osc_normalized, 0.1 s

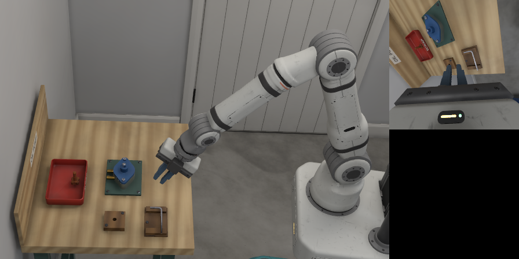R 578 106 152, 46 4 -89, -88 18 -45, 12. Camera 493 1197 1427, 1 -71 -70, -99 -10 9

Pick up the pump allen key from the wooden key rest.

[-0.056, 0.062, 0.027, -0.050, -0.031, 0.137, 0.79]
